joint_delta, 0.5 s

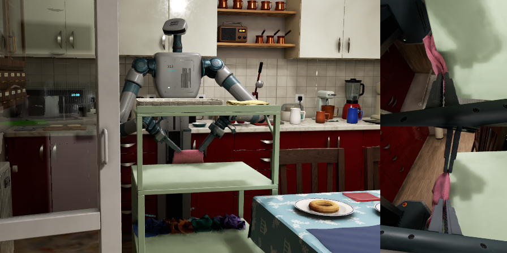R joints 15 24 -24 106 -105 89 -48, 462 -65 885, -14 73 -67, 98 1 -20, 5. L joints 35 38 -55 109 79 -73 146, 463 68 886, -16 -59 -79, 98 0 -20, 5. Torso joints 835. Base. Camera 2793 -467 1301, -97 20 -12, 20 98 1

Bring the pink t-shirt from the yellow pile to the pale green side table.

R579466479327535528471495 L544438499318582449419495 B500500500
